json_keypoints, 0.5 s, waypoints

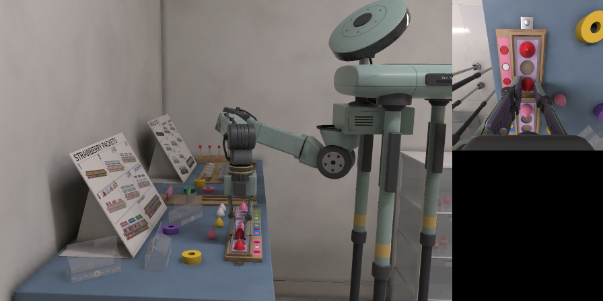R 524 278 52, 0 0 -100, 100 0 0, 22. Base. Camera 491 1388 447, 6 -98 -16, -100 -7 1
{"arm": {"points": [524.4, 278.3, 172.3, 503.1, 278.4, 52.3, 545.5, 278.4, 52.3]}, "base": [0.0, 0.0, 0.000]}

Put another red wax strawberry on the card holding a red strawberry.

{"arm": {"points": [523.6, 278.3, 164.4, 504.2, 278.6, 44.4, 542.8, 278.6, 44.4]}, "base": [0.0, -0.1, 0.000]}
